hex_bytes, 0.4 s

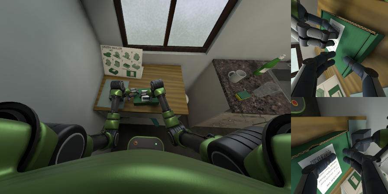R -26 768 407, -70 71 10, -70 -70 11, 16, tips 0 -17 146, 12 16 146, -12 16 146. L -85 766 442, 70 65 30, -60 76 -24, 19, tips 0 19 145, 12 -18 147, -12 -18 147. Base. Camera 864, 0 88 47, 100 0 0

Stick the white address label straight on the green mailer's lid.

8957A47D88327FB7F8D388008008008008008008008008008008008008008008009F0800800800800800800800800800800800800
